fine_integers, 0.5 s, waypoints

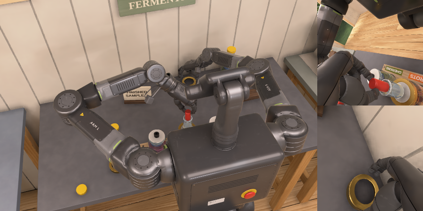R 675 -122 27, 0 0 -100, 71 70 0, 84, tips 15 -3 124, 24 96 125, 7 96 126, -10 41 66, -21 39 60. L 293 5 246, 9 -20 -98, 61 78 -11, 6, tips 15 -31 124, 16 -60 125, 7 -45 63, -10 -43 56, -22 -42 51. Base. Camera -426 250 1134, 65 -12 -75, -23 -97 -5
67530,-12153,2701,-12127,-28965,12,8410,1511,-312,12449,2371,9615,12532,673,9582,12559,-978,4066,6638,-2102,3869,5992,29252,517,24568,9520,28264,-2494,622,1544,-3106,12375,1565,-5989,12466,680,-4466,6289,-1000,-4251,5602,-2173,-4151,5123,0,0,0

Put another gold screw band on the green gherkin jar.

67504,-12220,1682,-12130,-28961,14,7019,1528,404,12456,2366,8755,12531,669,8782,12558,-983,4070,6580,-2076,3862,5996,29176,524,23369,9518,28264,-2494,0,1736,-5061,11689,1880,-4186,11753,677,-4468,6280,-1049,-4207,5644,-2110,-4071,5159,4,9,0
